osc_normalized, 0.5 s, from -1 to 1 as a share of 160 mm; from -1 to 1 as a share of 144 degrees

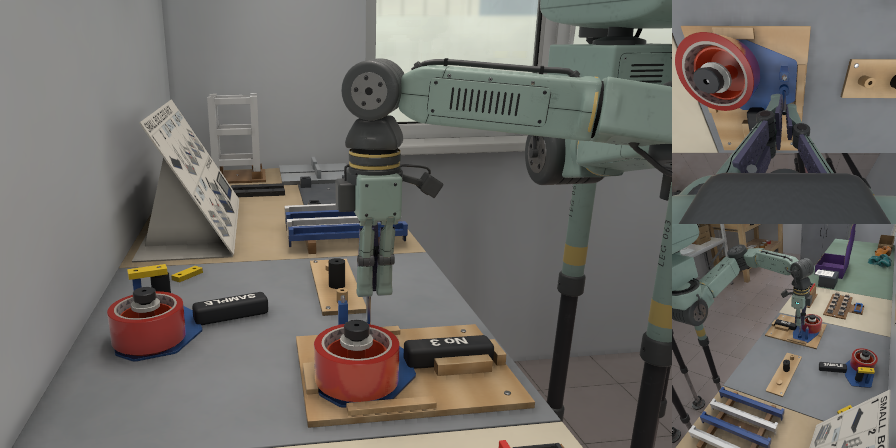R 610 234 103, 0 0 -100, -2 -100 0, 4. Base. Camera 758 939 406, -13 -95 -30, -99 14 -1

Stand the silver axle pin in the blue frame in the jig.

[0.000, 0.000, -0.050, 0.000, 0.000, 0.000, 1.00, 0.000, 0.000, 0.000]
